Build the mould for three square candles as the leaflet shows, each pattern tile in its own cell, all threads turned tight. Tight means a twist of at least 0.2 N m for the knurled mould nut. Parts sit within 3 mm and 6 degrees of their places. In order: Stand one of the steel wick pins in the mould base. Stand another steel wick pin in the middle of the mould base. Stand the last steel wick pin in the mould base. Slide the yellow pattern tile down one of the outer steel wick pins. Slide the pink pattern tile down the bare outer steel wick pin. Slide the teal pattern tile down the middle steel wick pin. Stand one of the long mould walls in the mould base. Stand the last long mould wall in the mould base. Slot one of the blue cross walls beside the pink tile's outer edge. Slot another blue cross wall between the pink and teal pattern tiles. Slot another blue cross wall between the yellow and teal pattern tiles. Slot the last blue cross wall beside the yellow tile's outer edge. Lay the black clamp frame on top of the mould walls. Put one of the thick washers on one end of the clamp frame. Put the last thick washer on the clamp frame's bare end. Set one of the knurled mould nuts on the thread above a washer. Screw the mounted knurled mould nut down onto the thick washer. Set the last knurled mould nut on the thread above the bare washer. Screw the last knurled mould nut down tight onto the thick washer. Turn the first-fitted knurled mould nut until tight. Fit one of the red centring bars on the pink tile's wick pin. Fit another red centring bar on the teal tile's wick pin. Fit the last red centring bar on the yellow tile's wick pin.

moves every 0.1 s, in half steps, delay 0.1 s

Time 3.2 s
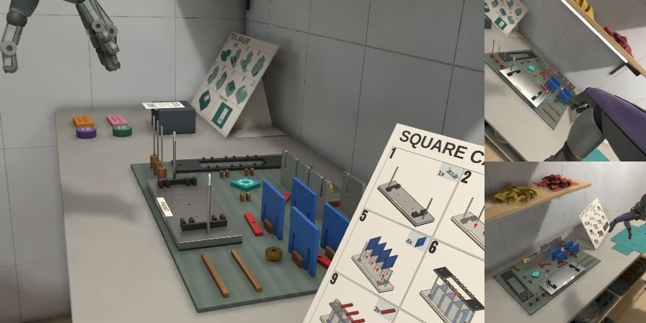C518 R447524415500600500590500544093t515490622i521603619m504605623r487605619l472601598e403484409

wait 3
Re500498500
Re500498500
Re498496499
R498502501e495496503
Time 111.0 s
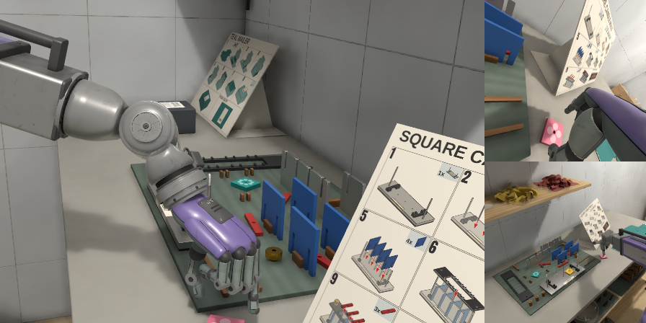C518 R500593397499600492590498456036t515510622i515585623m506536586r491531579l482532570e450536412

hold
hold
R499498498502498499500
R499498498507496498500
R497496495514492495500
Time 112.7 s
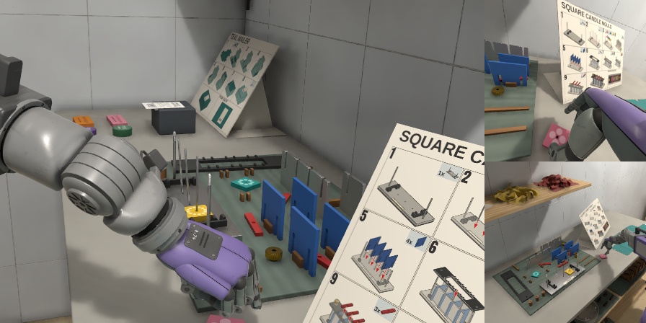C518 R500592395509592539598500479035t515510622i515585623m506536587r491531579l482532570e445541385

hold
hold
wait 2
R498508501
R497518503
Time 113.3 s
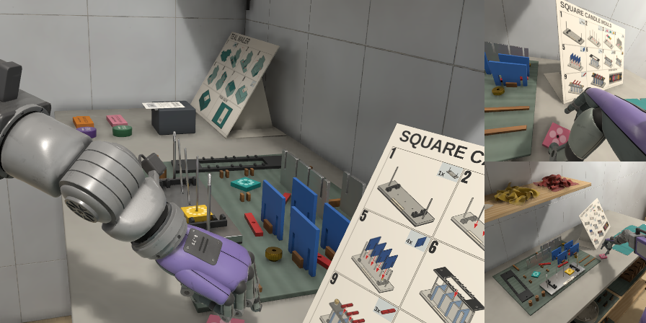C518 R499594395509591540598500478035t515510622i515585623m506536587r491531579l482532570e445541385

R497530503
R500536502
R498536501
R500530500
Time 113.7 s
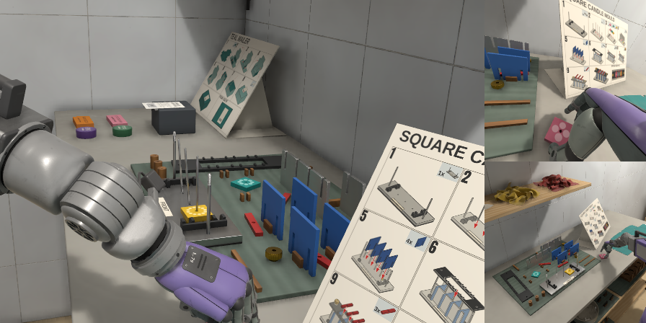C518 R499601395509591540598500478035t515510622i515585623m506536587r491531579l482532570e445547386

R498520500
R500510500
hold
R500504502
hold
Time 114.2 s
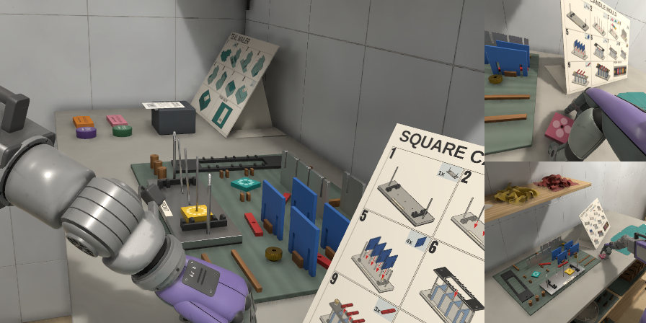C518 R499603395508591540598500478034t516511621i515584623m506536587r491531579l482532570e445549385

hold
R500502502t499501500i500496500
Rt499502500i500495500
Rt499503500i500495500
Ri500494500
Rt499503500i500494500
Rt499504500i500495500
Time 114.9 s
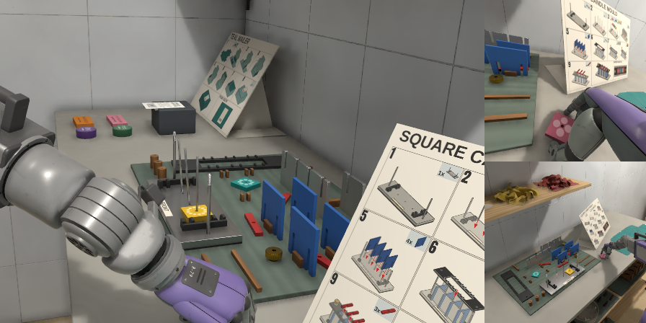C518 R499603395508591540598500478029t516513622i515577623m506536587r491531579l482532570e445549386

Rt499504500i500495500
Rt499504500
Rt499501500i500501500
Rt499504500i500497500m500500499r500500498
Rt499509499i501491499m500499496r501499496l501499498
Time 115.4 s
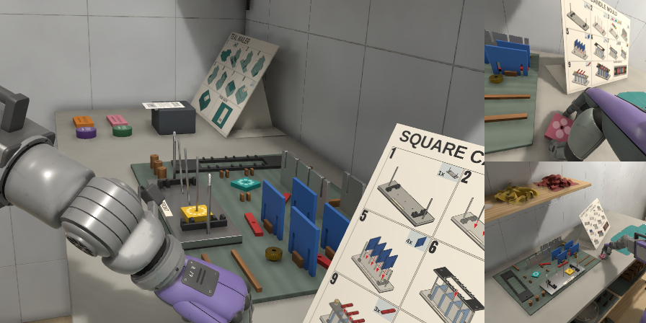C518 R499603395508591540598500478026t517514622i515574623m506536586r491531578l482532570e445549386

Rt499513498i501487498m500498496l502499496
Rm500498496r501499496
Rt499514498i501489499m500498496r500499496l502499496
Rm500498496r500499496l501499496
Rm500499496r500499496l501499496
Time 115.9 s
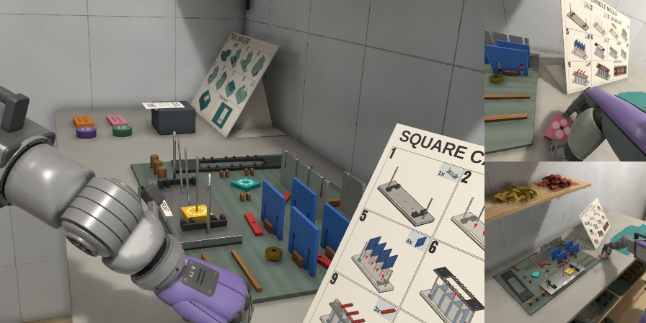C518 R499603395508591540598500478023t517515622i515572623m506534581r492530574l484531565e445549386

Ri501488498m500499496r500499496l501499496
Rm500499496r500499496
R502498500m500499496r500499496l500500498
R501492502m500499496r500499496
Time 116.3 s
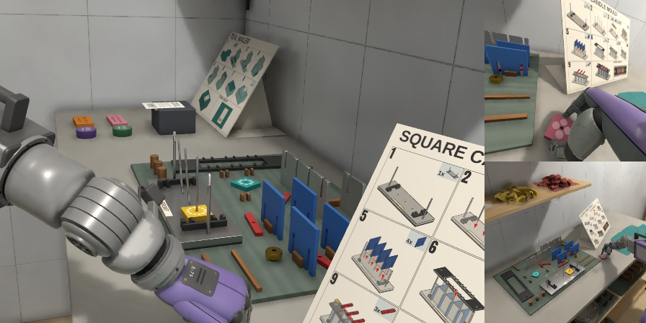C518 R499602395509591540598500478022t516515622i515572623m507532576r492528569l484530560e445549386

R504478507500502500500
R506464516500504500500t501514497m500500497r500500496l500501499
R516454535500510500500
R525450554500514500500
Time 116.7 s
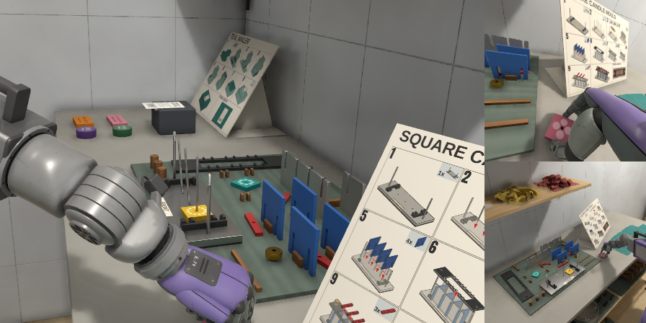C518 R500598397509591540597500476022t515515622i515572623m507532572r492528567l483530558e446544389

R531452572500518498500m500501498r500500497l500501499
R530454582500522498500
R527454589500524500500
R521454594500524500500
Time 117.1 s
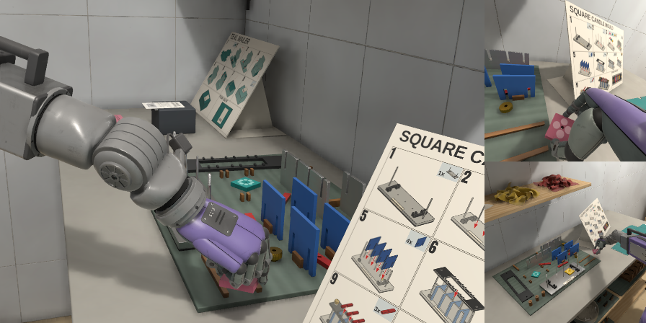C518 R507587414515591538592501461022t515516622i515573623m507533570r492528564l483531556e449536407

R514454597500524498500
R508454599500526498500
R499452601500526498500
R491452599500526500500
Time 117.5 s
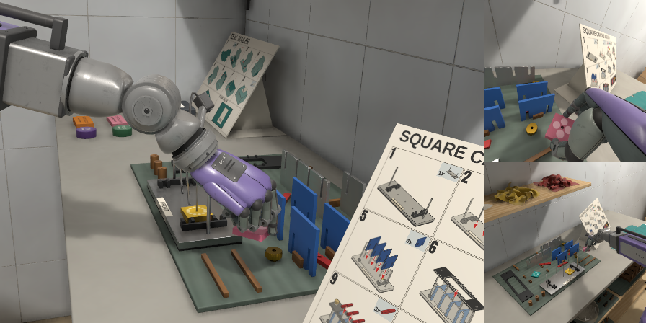C518 R509578434522591534584500446022t515516622i515573623m507533570r492528564l483531556e448529428

R481454598502526500500
R474456594502526500500
R463460594500526500500
R458462592500526498500t502513498r499501498
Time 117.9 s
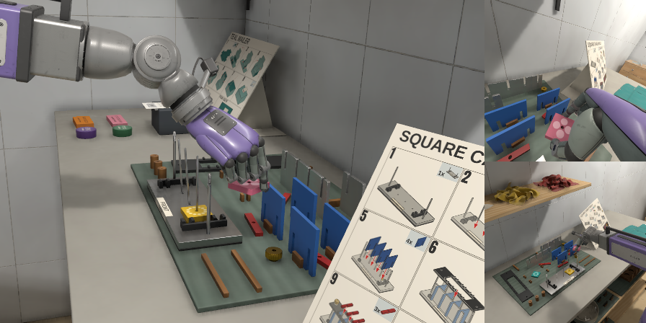C518 R506570451527591530574500433022t515516622i515573623m507533570r492528564l483531556e444521449

R450470590502526499500
R443478586502526500500
R433486584501526502500
R428492581501524502500
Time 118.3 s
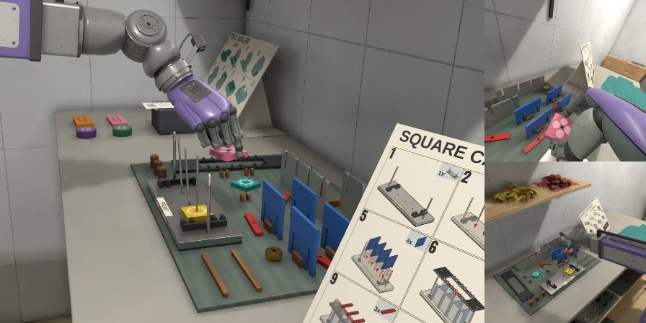C518 R495564469533591524560499420022t517516622i515573623m507533570r492529564l483531556e435518469

R423496575501524502500
R420500568500524502500
R416502563500524502500
R415504559501522502500
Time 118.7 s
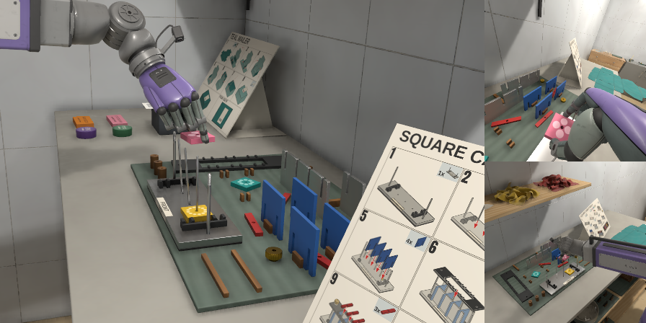C518 R480563484537591518546499411022t517516622i515573623m507533570r492529564l483531556e424517485

R426508547501518502500
R442510535501514502500
R462512521501508502500
R479512509501504502500
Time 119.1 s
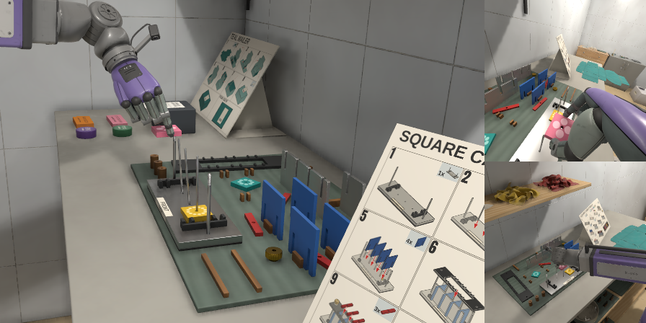C518 R466565493539591514535499406022t517516622i515573623m507533570r492529563l483531556e415518494

R494508500
hold
R500500498
R500500498500500502500
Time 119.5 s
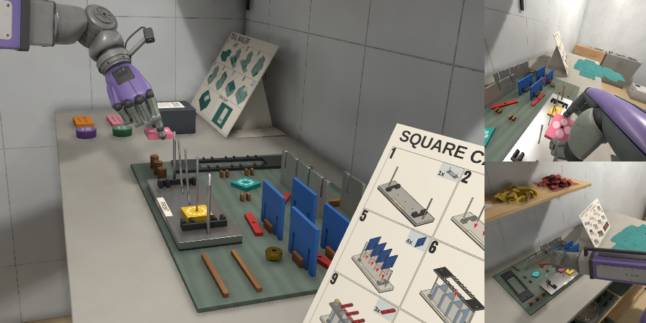C518 R464566494539591514534500406022t517516622i515573623m507533570r492529564l483531556e415519494

hold
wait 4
R499498496
hold
hold
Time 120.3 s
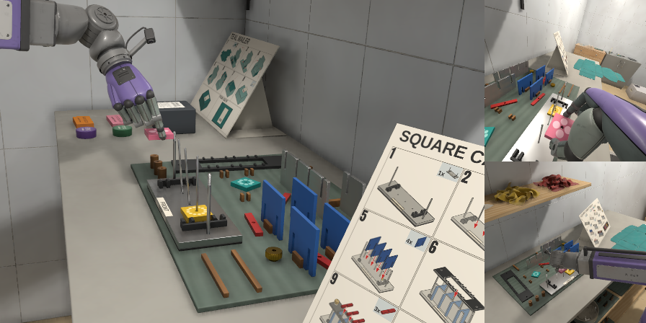C518 R464566494538591513534500406022t517516622i515573623m507533570r492529564l483531556e415519494

hold
R506500500
R515500504
R525498508
R530498512500502498500t500513498
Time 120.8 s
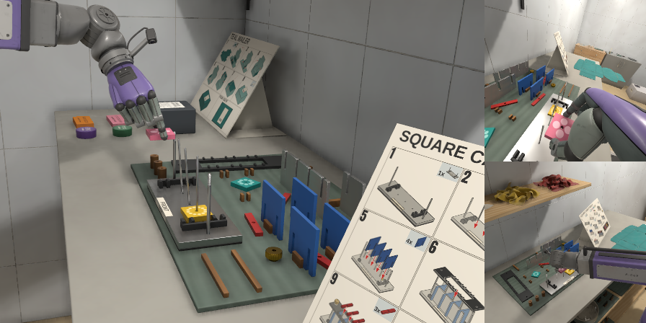C518 R466566495538591513534500406022t517516622i515573623m507533570r492529564l483531556e418519496

R532500512
R530502512
R521504507
R512506503
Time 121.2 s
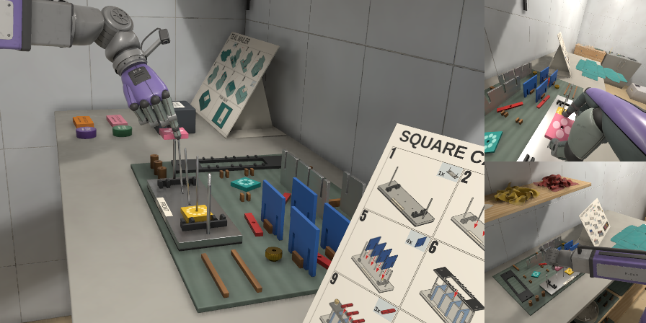C518 R472567498539591513533500405022t516516622i515573623m507533570r492529563l483531556e423520499

R504508499
R500508498
R499506498
R499504498
